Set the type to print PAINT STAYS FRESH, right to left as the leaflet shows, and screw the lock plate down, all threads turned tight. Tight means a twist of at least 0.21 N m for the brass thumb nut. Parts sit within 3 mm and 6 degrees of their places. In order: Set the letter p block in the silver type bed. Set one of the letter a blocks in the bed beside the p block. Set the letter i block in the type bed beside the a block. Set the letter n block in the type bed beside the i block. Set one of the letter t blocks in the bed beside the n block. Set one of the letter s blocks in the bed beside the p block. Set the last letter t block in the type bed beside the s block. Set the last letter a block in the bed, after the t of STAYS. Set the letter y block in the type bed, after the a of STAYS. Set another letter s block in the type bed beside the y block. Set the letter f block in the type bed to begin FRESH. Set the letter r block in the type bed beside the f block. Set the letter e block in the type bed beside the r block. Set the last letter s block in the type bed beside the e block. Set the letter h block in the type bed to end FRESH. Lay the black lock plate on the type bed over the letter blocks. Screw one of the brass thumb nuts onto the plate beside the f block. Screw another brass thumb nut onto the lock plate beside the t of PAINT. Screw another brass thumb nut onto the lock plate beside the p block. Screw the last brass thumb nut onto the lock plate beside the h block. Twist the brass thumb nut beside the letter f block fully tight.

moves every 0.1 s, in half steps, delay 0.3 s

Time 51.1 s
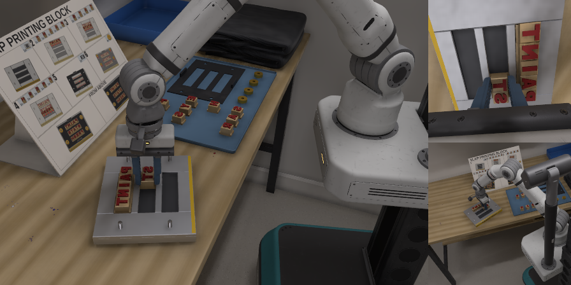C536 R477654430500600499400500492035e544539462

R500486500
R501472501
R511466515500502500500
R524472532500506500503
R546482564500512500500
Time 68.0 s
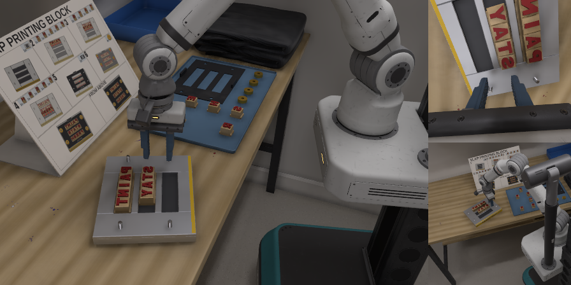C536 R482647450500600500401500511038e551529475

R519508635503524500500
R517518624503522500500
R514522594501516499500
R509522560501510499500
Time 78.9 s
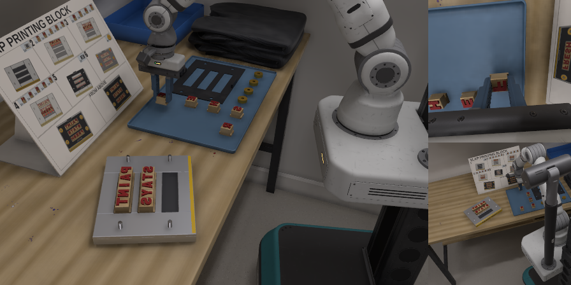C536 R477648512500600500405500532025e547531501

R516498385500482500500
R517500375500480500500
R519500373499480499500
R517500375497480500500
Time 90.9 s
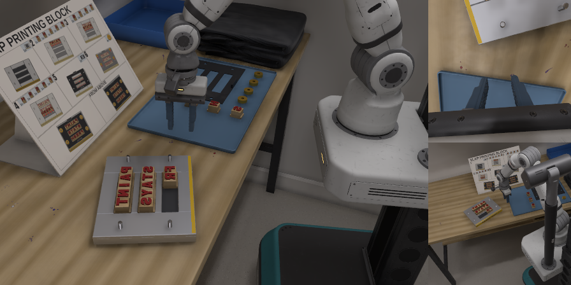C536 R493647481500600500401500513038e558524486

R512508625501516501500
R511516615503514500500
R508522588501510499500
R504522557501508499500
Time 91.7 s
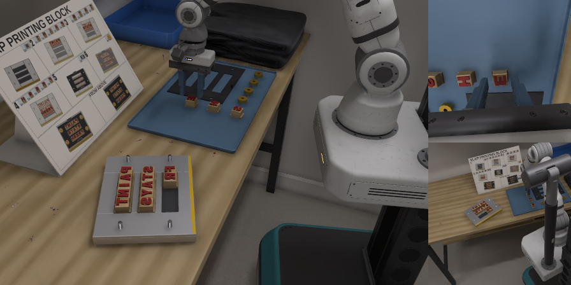C536 R496652518500600500404500529038e557525504

R500512500
R500524500500498500494
R500528500
R500520500
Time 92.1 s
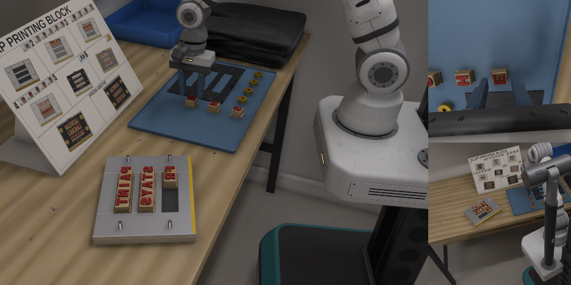C536 R496653518500600500404500529038e556525504

R500512500
R500504500
hold
R500498500500500500487
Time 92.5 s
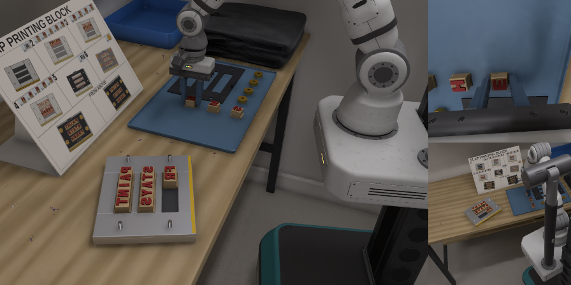C536 R496657518500600500404500528032e553527505

hold
hold
hold
hold
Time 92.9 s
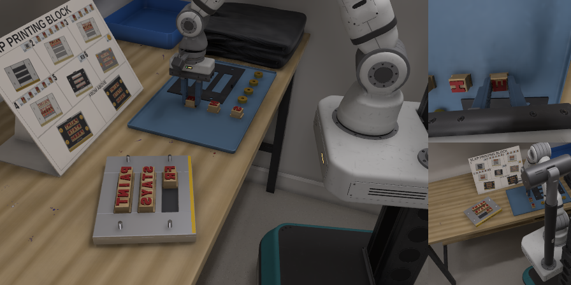C536 R496657518501600500404501528025e553527505

hold
R500482500
R500464500
R500446494
R499442487500498500500
R497456462500496500500
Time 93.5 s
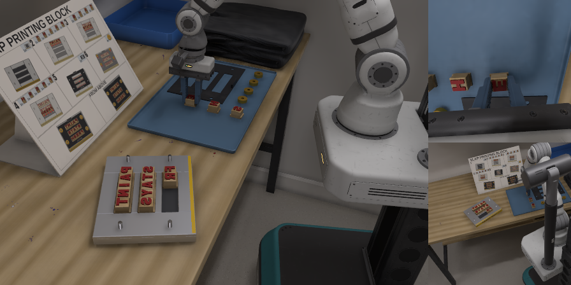C536 R496653518500600500404500528025e555526504

R494476432500492500500
R491492399500488500500
R489498379500486500500
R491500369499486501500
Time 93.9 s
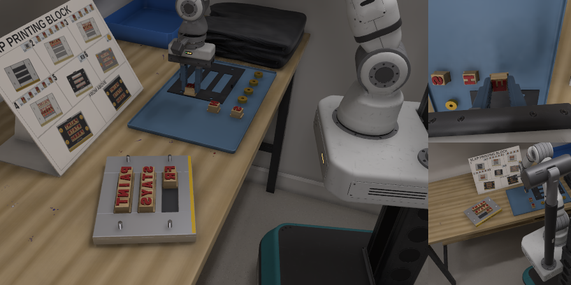C536 R495645508500600500403500524025e561522500

R489500368499486501500
R489500368497484500500
R489502368499484499500
R486502368500486500500
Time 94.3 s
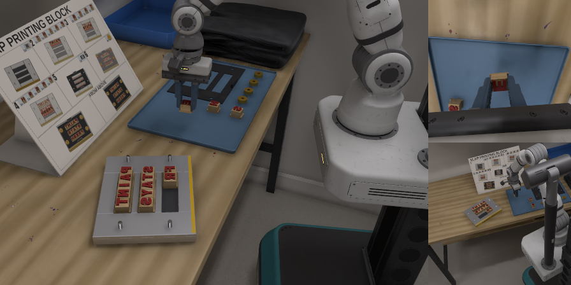C536 R494645485500600501401500515025e560522489

R489500368499486501500
R489500368497484500500
R488500369497484500500
R488504375499486501500
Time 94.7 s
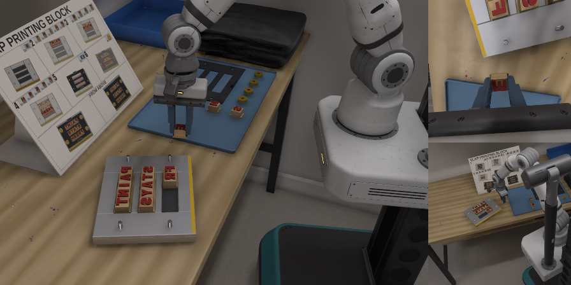C536 R492645458500600501400500505025e558525477

R489504385499488501500
R493504413500490500500
R495504445499494499500
R498504474
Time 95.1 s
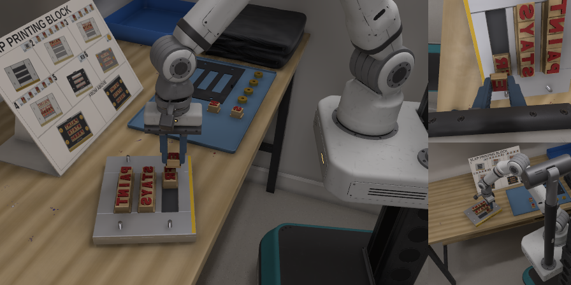C536 R490645429500600500400500493025e555530465

hold
hold
hold
R500508503
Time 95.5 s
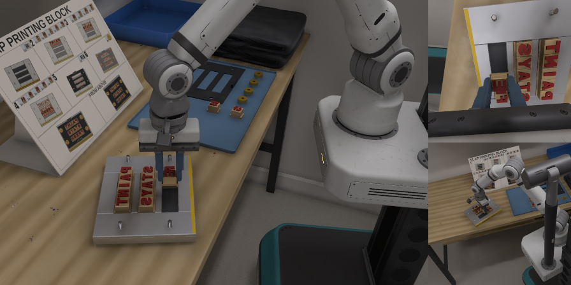C536 R489646424500600500400500492025e553532461

R501516501
R501524501
R501524501
R500522503
R499518501
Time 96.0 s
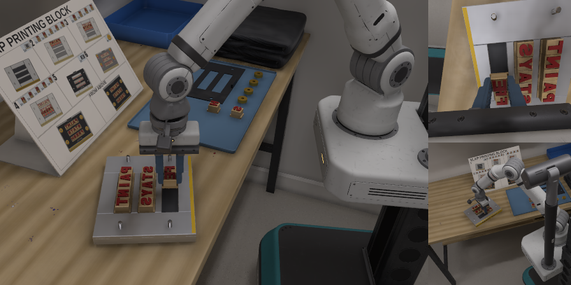C536 R489650425500600500400500492025e552533460

R499516501
R499512501
hold
R501500501
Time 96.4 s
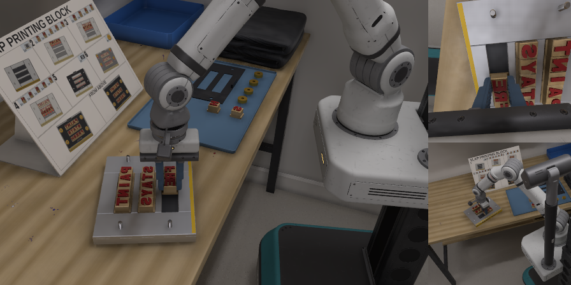C536 R489653425500600500400500492025e550535460

hold
hold
R500500500500500500510
hold
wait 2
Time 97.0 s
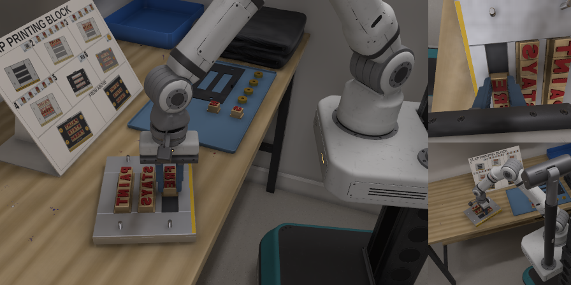C536 R489654425500600500400500492026e550535459

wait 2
R500484500
R503470503
R508466514500502500500
R517474533500506500503
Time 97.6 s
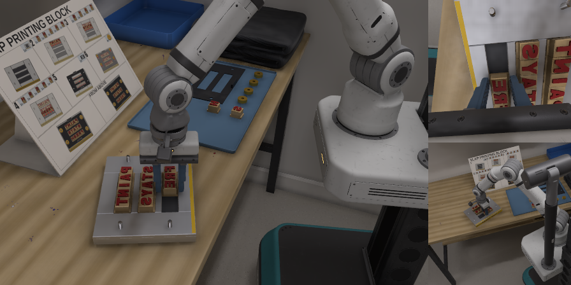C536 R489654425500600500400500492035e550534460

R532484566500512500500
R545492595500516500500
R554498614500518500500
R558498621500520500500
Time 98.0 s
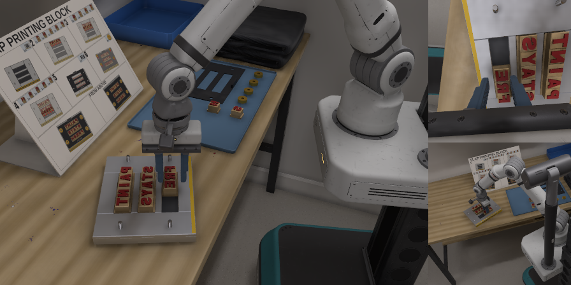C536 R493647432500600500400500496038e555529465

R559498622500522500500
R561498624501522499500
R559500625501522499500
R559500625501522499500
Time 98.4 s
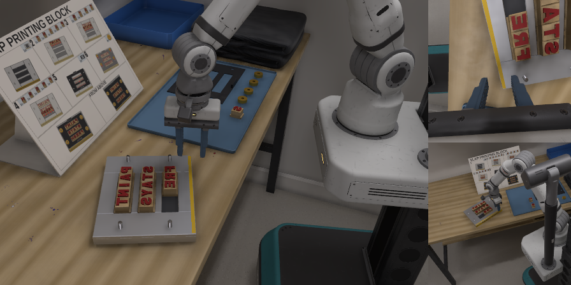C536 R502647453500600499400500508038e564521477

R558498624503520500500
R559500622503520500500
R558508618501520499500
R553518610501520499500
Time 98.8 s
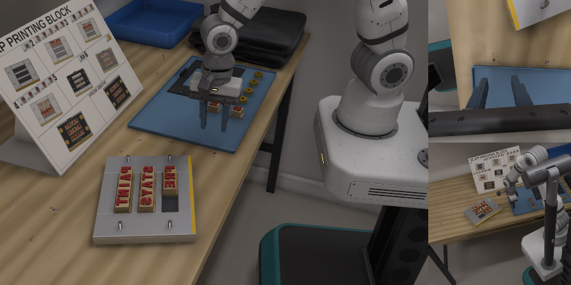C536 R516647482500600499403500526038e573516488

R537522583503514500500
R522522553503508500500
R510514526
hold
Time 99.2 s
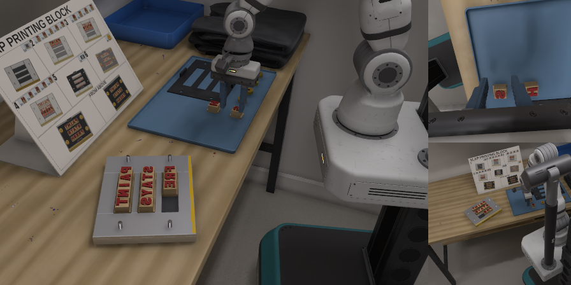C536 R525650502500600499407500537038e577515496

hold
hold
R500514500
R501526499500500500494
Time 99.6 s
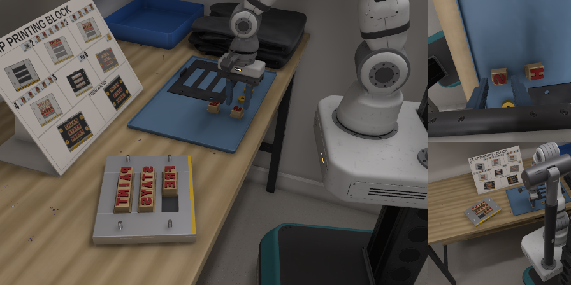C536 R527652507500600500408500539038e576515498

R500528500
R500520500
R500510500
hold
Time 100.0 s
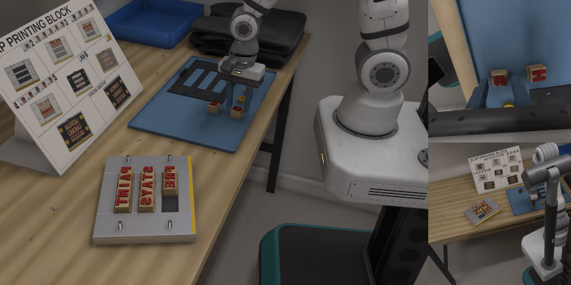C536 R527655507500600500408500539038e572517498

R500500500
R500500500500500500487
hold
hold
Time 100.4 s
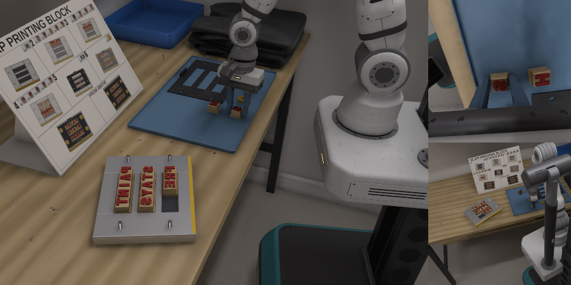C536 R527657507500600500408500539032e571517499

hold
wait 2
R500482500
R500464500
R499446496
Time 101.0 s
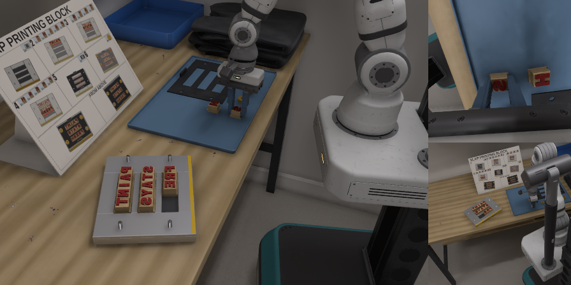C536 R527657507500600500408500539025e571517499

R496442487
R484456463500494500500
R471476437500490500500
R457492406499484499500
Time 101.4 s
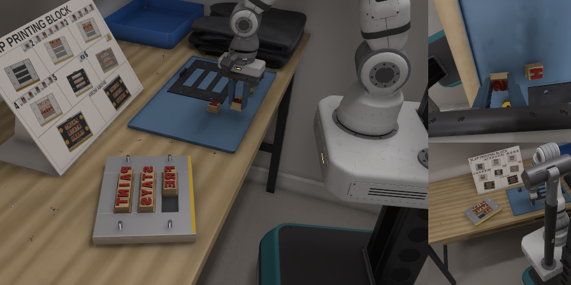C536 R527648506500600500408500539025e580514497

R449498386499482499500
R448500376499480501500
R447502375499480501500
R445502376499480501500
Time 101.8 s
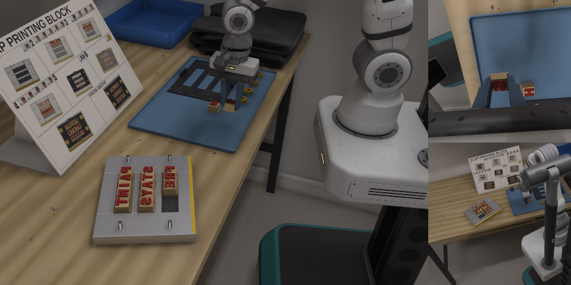C536 R519645488500600501405500530025e578515491

R444502375497480500500
R445500373497480500500
R445500376499480501500
R445502376499480501500
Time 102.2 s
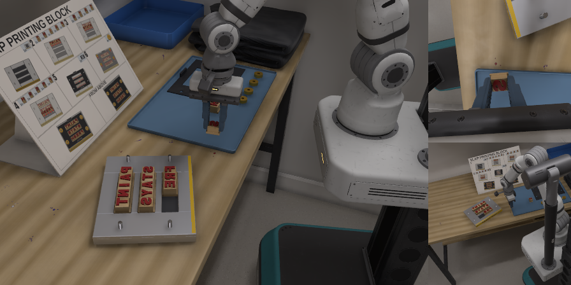C536 R509645463500600501401500516025e569519480

R445502376497480500500
R446504381497482500500
R452504392499482501500
R465506418500486500500
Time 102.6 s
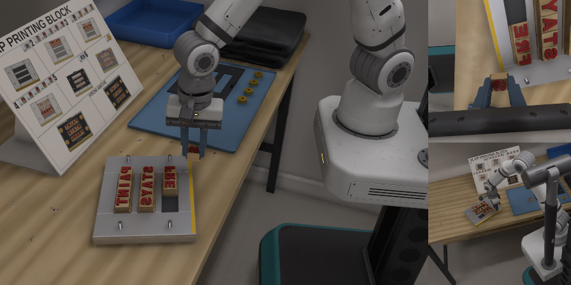C536 R498645437500600500400500502025e560525468

R476504448500492500500
R488504476499496501500
hold
hold
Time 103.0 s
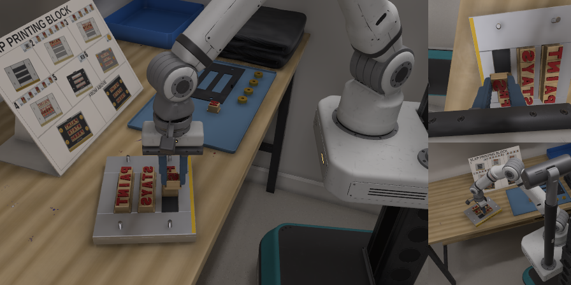C536 R490646419500600500400500492025e554533458

hold
hold
hold
R500506500
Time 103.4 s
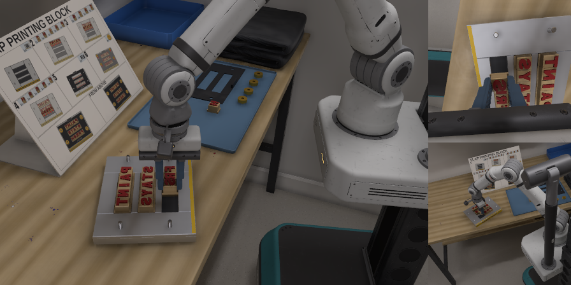C536 R490646418500600500400500491025e553533458

R501516501
R501524501
R500524503
R500522503
R499520501
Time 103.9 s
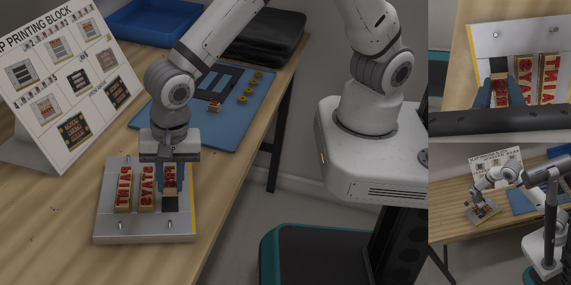C536 R490649419500600500400500491025e552534457

R500514500
R501510501
R501506501
hold
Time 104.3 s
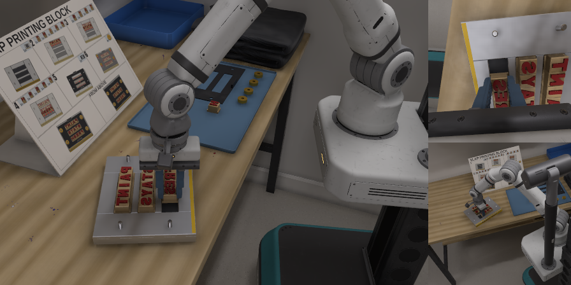C536 R490653419500600500400500491025e551536457

hold
R500500500500502500510
hold
hold
R500500500
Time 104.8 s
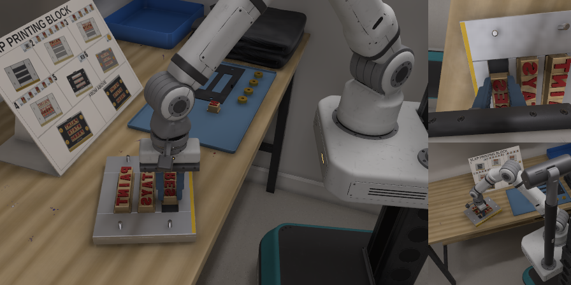C536 R490653419500600500400500492026e550536456

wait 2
R500486500
R500470503
R505466517
R510472540500504500503
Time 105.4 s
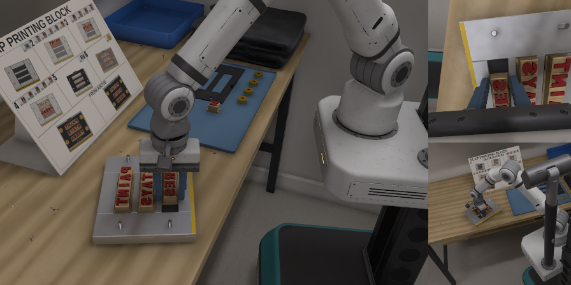C536 R490653419500600500400500492035e551536457

R518484576499510499500
R526492607500514500500
R533498630501516499500
R535498637501516499503
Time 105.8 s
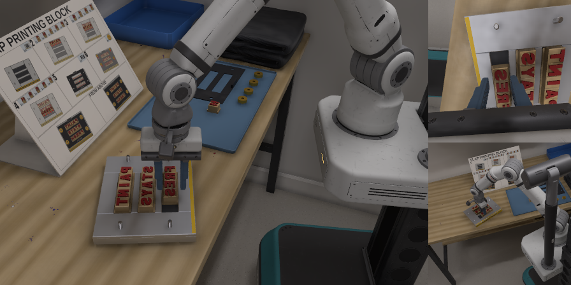C536 R491647424500600500400500494035e554531462

R533498641500516500503
R534498643500516500500
R537498643501518499500
R536500641503518500500
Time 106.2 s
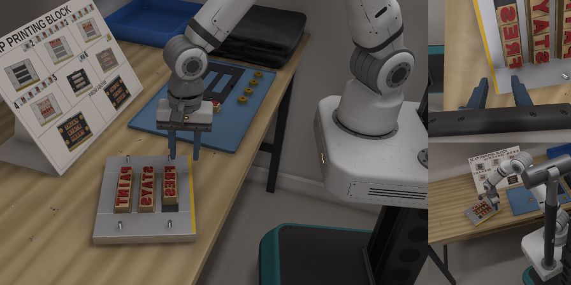C536 R498647455500600499400500507038e560523476

R534500643503518500500
R534500643501516499500
R533508636501516499500
R531518624503514500500
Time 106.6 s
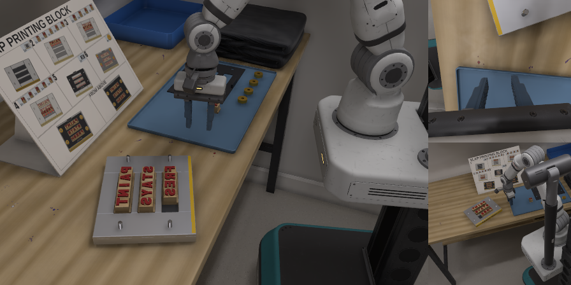C536 R504647480500600499402500518038e566519489

R522522594503512500500
R513522561
R506514530501504499500
hold
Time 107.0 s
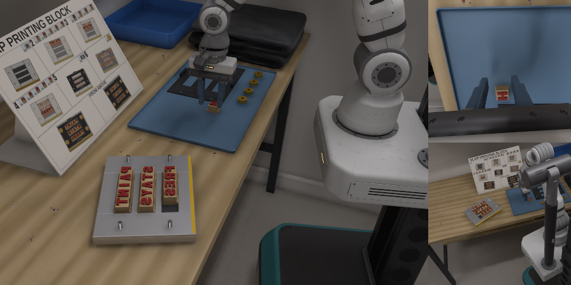C536 R511649507500600499404500529038e567519499

hold
hold
R499514499
R500526500500500500494
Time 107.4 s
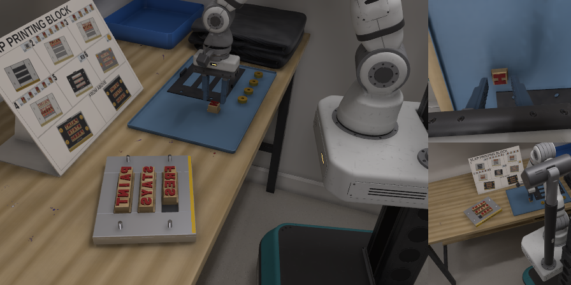C536 R512652512500600500405501531038e566519501

R500528500
R500520500
R501510499
R501504499
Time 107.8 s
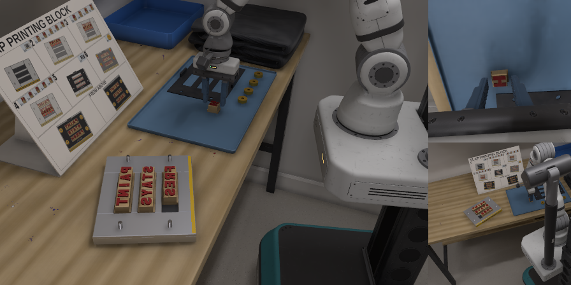C536 R512656512501600500405501531032e563521501

hold
R500500500500500500487
hold
hold
